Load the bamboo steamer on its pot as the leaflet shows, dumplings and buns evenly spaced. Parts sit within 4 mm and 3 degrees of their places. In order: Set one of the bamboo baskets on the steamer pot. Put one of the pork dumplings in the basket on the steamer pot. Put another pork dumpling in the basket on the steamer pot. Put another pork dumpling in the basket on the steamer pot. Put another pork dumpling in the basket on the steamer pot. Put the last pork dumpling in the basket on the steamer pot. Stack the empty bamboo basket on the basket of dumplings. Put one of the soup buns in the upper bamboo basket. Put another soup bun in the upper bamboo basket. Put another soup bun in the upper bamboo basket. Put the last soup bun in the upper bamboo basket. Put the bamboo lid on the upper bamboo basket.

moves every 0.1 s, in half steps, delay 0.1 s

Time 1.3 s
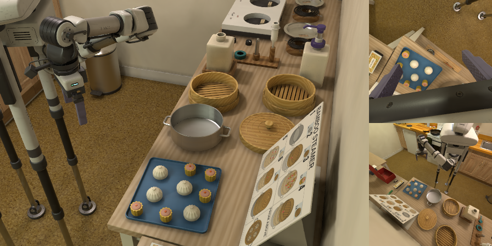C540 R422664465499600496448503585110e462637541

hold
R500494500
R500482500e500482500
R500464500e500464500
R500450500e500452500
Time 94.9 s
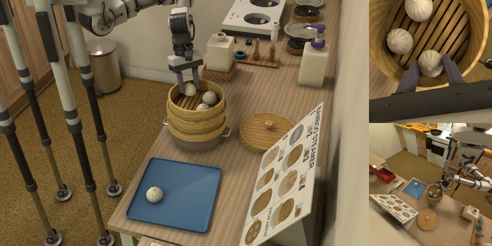C540 R500701538513596474410500456044e489650643

R498522500
hold
hold
hold
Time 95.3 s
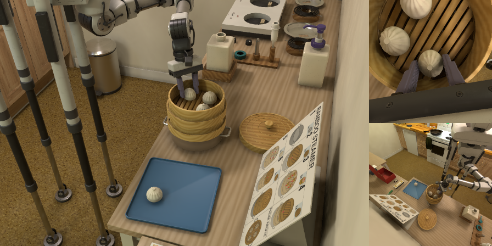C540 R500705538513596474410500456044e489652643

R500500500500500500516
hold
hold
hold
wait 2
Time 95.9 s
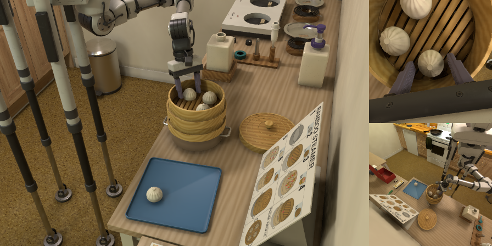C540 R500705538513596474410500456060e489652643

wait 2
R500482500
R500458500
R501428496
R498414488
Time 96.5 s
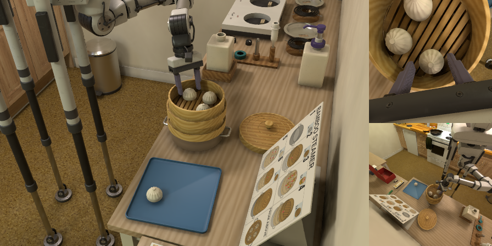C540 R500699538513596474410500456060e489650643

R487428454500496500500
R472456417500494500500e547464414
R463482393500494500500
R462496387498492500500
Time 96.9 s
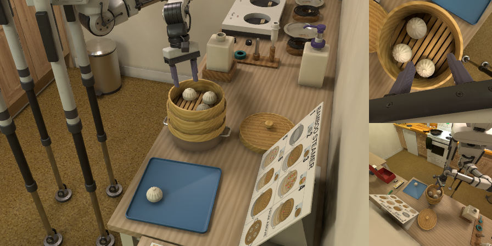C540 R496686527513596475411500454060e494641634

R464506389498492500500
R464512389498492500500
R464518391498494498500
R464522391498494498500
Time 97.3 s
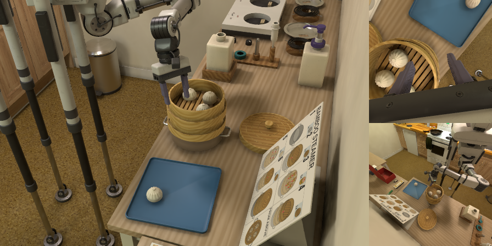C540 R489688504515596475414500449060e502637609

R463526393498492500500
R463532393498492500500
R465538396498494498500
R465544398498494498500
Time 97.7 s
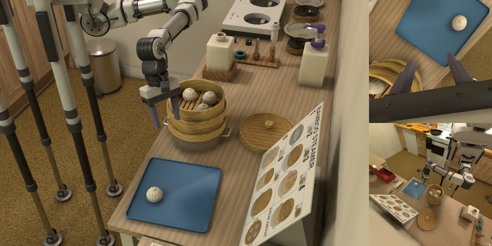C540 R482694483517595475417500444060e504636584

R466552402498494500500
R469562408498494500500
R472574417498494500500
R475582425498494500500
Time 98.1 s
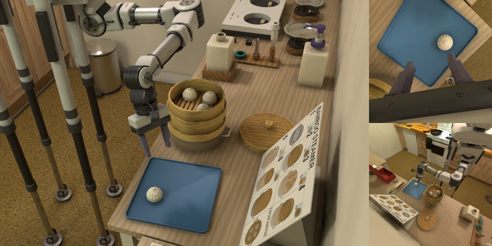C540 R475704463519595475419500441060e500641562

R482584445
R487580464498498500500
R494564483
R497544491
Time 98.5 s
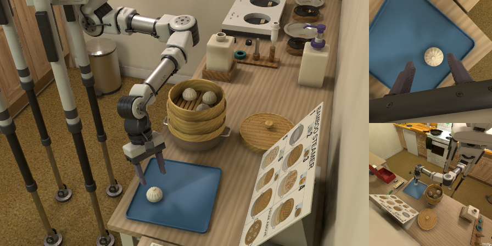C540 R472721452520595475421500439060e496650549

R502524498
hold
hold
hold
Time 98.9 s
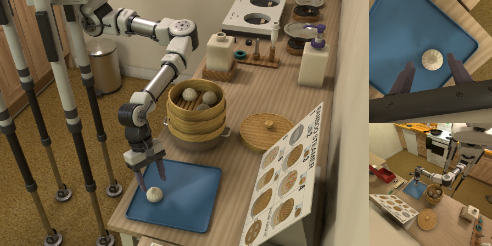C540 R472725452520595475421500439060e495653548

R500516500
R500534500
R500548500500500498500
R500548500
R500538500
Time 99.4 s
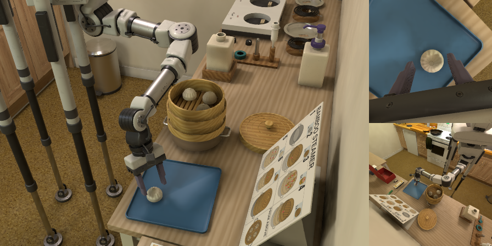C540 R472731452520595475421500439060e495656547

R500528502
R500514502
hold
R500500500
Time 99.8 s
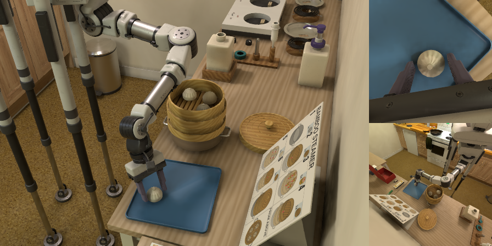C540 R472737452521595475421501439060e494659546

hold
hold
R500500500500500500483
hold
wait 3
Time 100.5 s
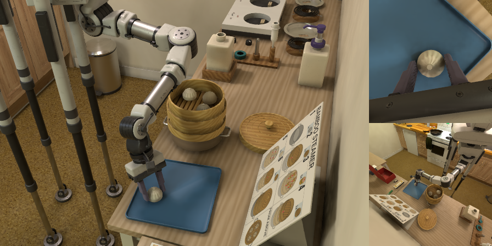C540 R472737452521595475421501439049e494659546

hold
hold
hold
R500480500
R500458500
